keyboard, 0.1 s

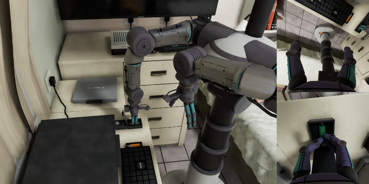R -11 725 714, 0 100 0, 13 0 -99, 0, tips 0 -5 95, 8 6 97, -8 6 97. L 127 433 459, 0 100 0, -45 0 89, 83, tips 0 50 96, 8 -49 97, -8 -49 97. Camera 750, 1 61 79, 100 -1 0

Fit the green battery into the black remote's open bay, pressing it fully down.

-
